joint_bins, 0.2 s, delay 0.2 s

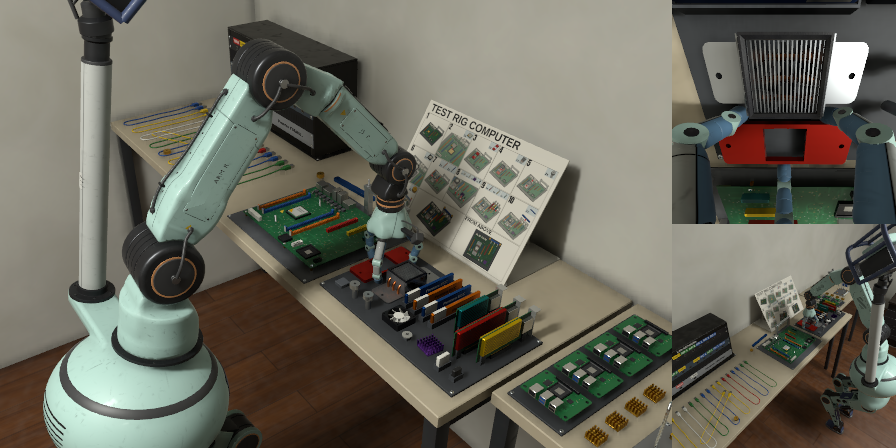R joints 6 20 106 2 42 -157, 448 -46 18, 0 0 -100, -86 50 0, 89, tips 0 -53 147, 45 26 147, -45 26 147. Torso joints 156. Base. Camera -385 -991 891, 50 69 -52, 81 -59 0

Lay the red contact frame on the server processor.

128 128 128 128 128 128 135 128 126 128 125 127 128 127 129 128 128 128 128 128
